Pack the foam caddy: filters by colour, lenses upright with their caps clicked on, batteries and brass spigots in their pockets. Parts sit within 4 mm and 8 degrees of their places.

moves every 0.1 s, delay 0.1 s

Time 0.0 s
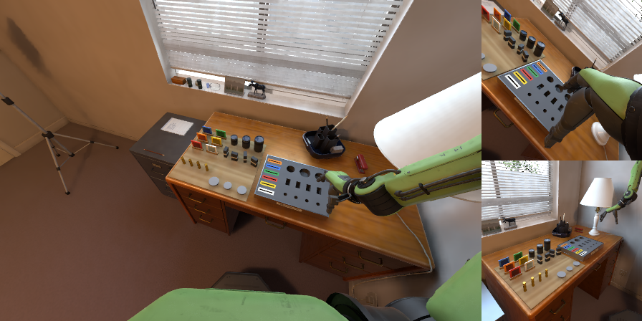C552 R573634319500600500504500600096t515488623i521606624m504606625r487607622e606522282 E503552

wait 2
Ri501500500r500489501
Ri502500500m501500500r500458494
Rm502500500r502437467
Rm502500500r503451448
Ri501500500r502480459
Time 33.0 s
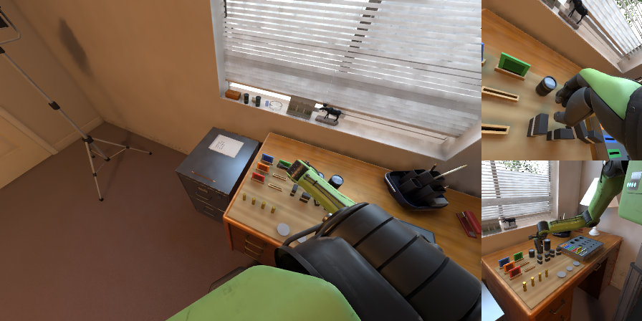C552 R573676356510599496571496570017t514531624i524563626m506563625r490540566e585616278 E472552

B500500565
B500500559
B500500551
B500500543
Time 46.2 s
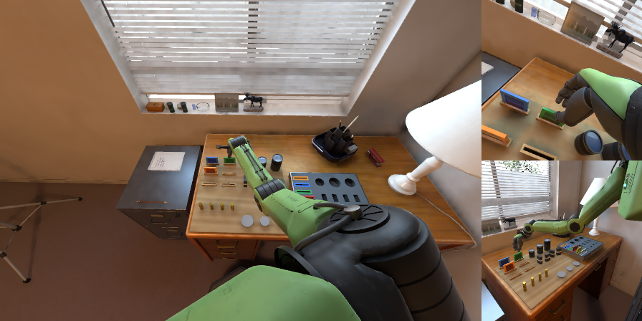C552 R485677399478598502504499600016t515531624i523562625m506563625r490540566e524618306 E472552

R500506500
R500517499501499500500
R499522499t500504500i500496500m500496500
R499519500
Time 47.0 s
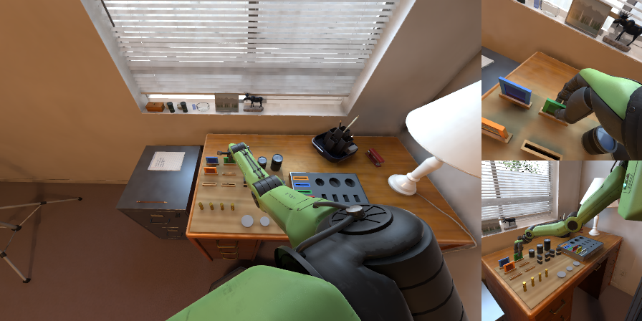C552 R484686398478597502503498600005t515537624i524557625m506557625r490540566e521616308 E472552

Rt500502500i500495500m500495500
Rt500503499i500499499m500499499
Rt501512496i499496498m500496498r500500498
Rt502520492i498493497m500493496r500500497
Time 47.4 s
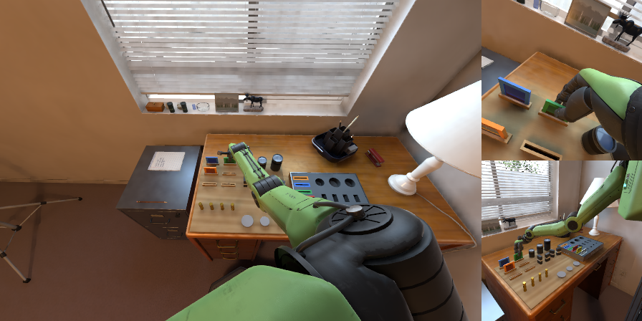C552 R484686398478597502503498600001t515538624i524555625m506555625r490540565e522616308 E472552

R500500500t502521491i498491496m500491495r500500497
R500495500t502520492i498489496m499490495r500500497
R499487500r500500497
R502477499i497490496r500500497
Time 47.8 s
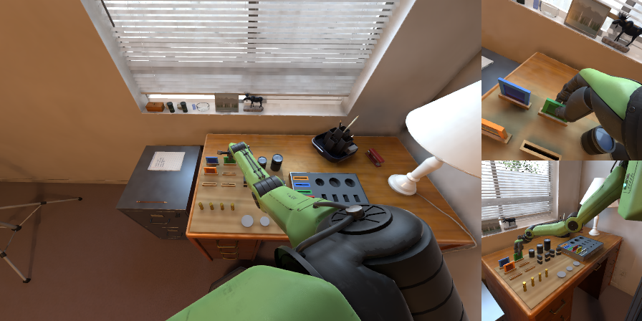C552 R484684398478598503503498600000t515540624i524554625m506555625r490540561e522616307 E472552

R507468497501501499500r500501497
R515465493503502499500
R524468487506503500500r500501498
R533475481509504501500
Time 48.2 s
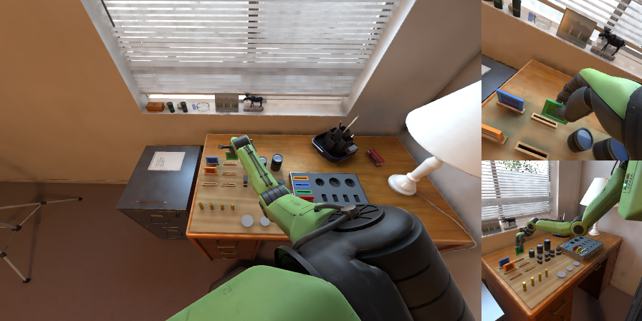C552 R491670396479597508506493600000t515540624i523554625m506554625r490541558e531623300 E472552

R540481477512504502500r500501498
R544486474513503503500
R545490474512502503500
R546494474511501503500
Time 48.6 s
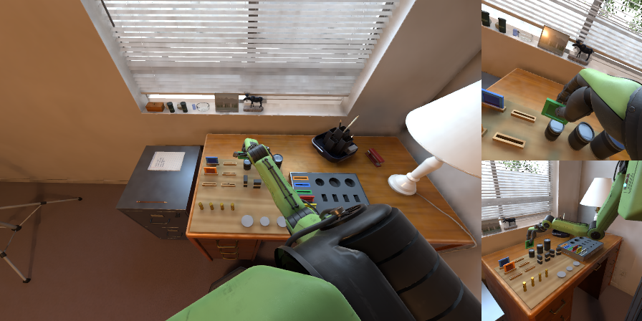C552 R509663386476594526511476596000t515540624i523554625m506554625r490542556e553629285 E472552

R547497474509499503500
R547498474507498503500
R548500475504497502500
R547501475501495501500
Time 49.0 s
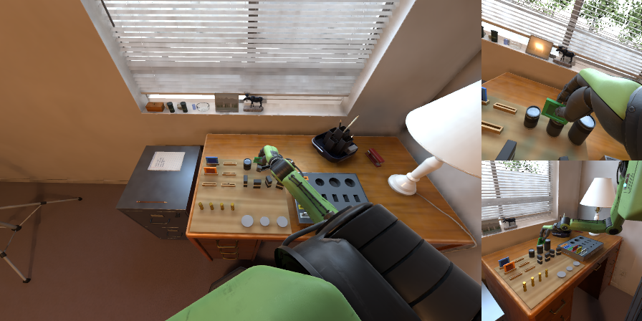C552 R530662375472589535510466594000t515540624i523554625m506554625r490542556e581621273 E472552

R546503476498495500500
R546504476495495499500
R546506477492495498500
R545508477490496496500
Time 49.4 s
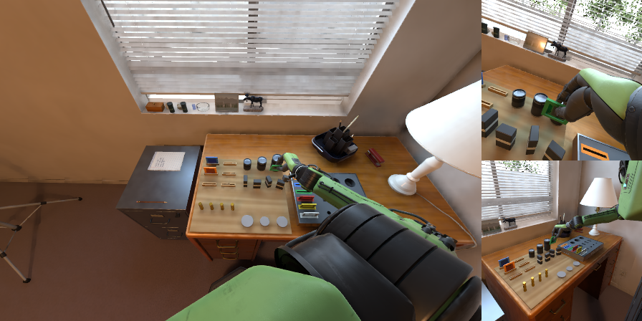C552 R550663365470591527502472596000t515540624i523554625m506554625r490542556e604599273 E472552

R545510477488497494500
R544512478487498494500
R543515479488500495500
R538517481490502496500
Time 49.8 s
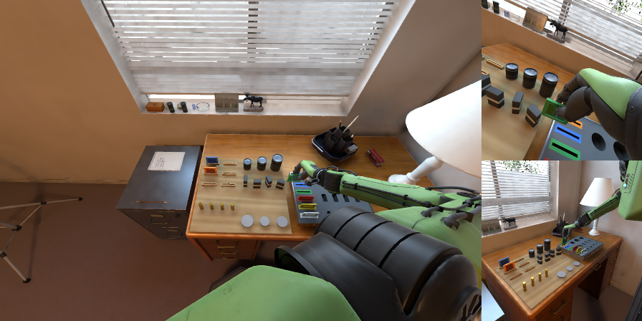C552 R569669355477597510498489599000t515540624i523554625m506554625r490542556e613579279 E472552

R530517484494504498500
R520514488497504500500
R509510493499503500500
R502505498500502500500
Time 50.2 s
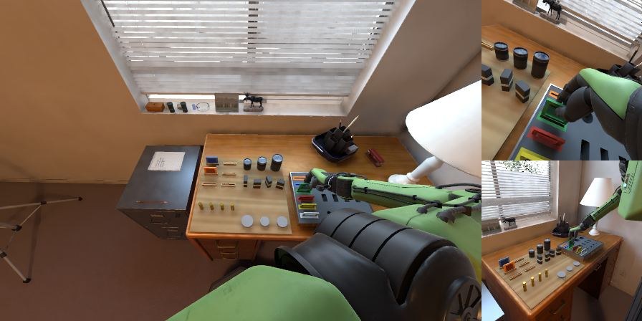C552 R578675350478597506503495600000t515540624i523554625m506554625r490542556e613579277 E472552

R500502500
hold
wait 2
R499500500500499501500
R499501500501498502500
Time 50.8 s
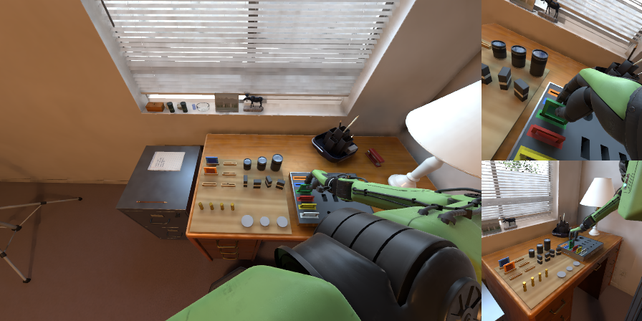C552 R579676350478597506504495600000t515540624i523554625m506554625r490542556e613580276 E472552

R500503500
R500505499502499501500
R500506499
R500505499502500500500
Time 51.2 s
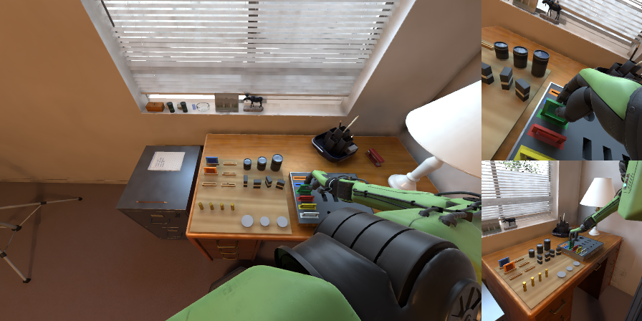C552 R578678350476597507502493600000t515540624i523554625m506554625r490542556e612583273 E472552

R499505499
R499505500502500500500
R500506500
R500505500501500500500
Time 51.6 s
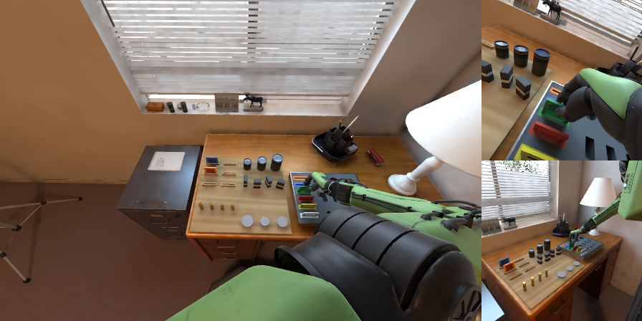C552 R578680350476597510501490600000t515540624i523554625m506554625r490542556e611587271 E472552

R500505499501500499500
R499505500501500499500
R499506500502500500500
R500506500
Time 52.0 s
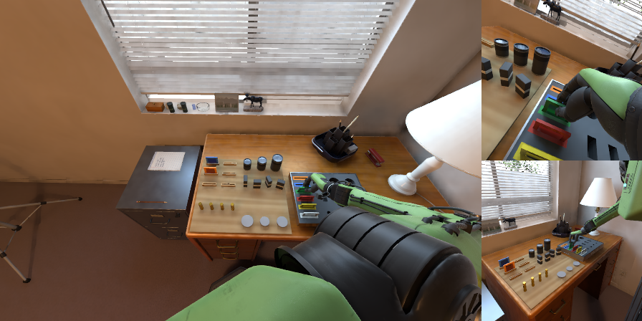C552 R578682349477597511502489599000t515540624i523554625m506554625r490542556e610591268 E472552

R500505500501500500500
R500505501501500500500
R500505501501500500500
R500505500501500500500
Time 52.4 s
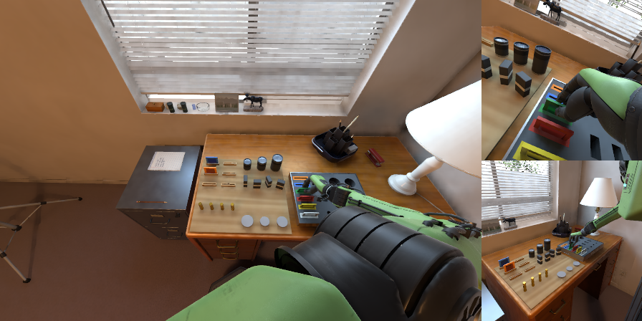C552 R578685350476596513501487599000t515540624i523554625m506554625r490542556e608594267 E472552

R499504500t501519492r500501500
hold
hold
R500500501t501514495i499492497m500493497
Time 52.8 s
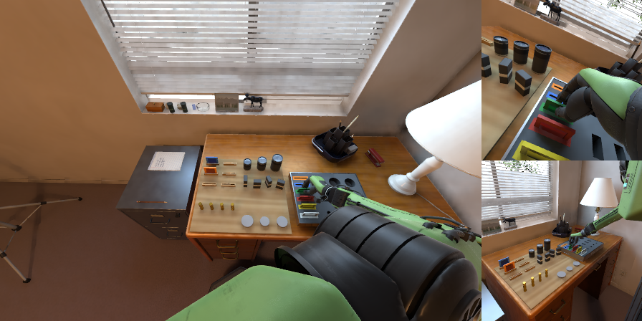C552 R578686350476596514501486599000t515540624i523554625m506554625r490543556e607596267 E472552

R500499501t500505499i500497499m500498499
R500499500t500499500i500501500m500501500
R500497500t500498500i499502500m500502500
R500490500498499500500t500497500i500503500m500503500
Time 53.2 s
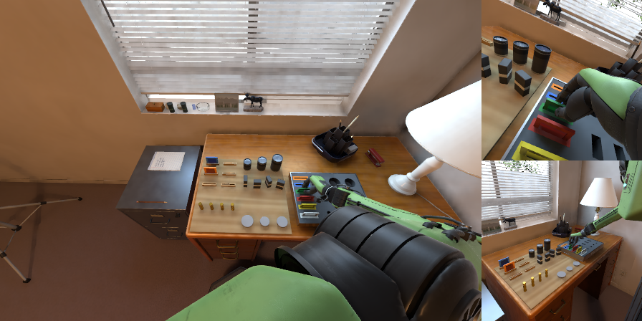C552 R578685350476596514502486599003t515538624i523556626m506556625r490543556e608595267 E472552

R500483502497499499500t500497500i500504500m500504500
R501477510497502495500r500499501
R503474517499505491500t500497500i500503500m500503500r500498505
R504479520501509489500t500496500i500503500m500503500r500499505
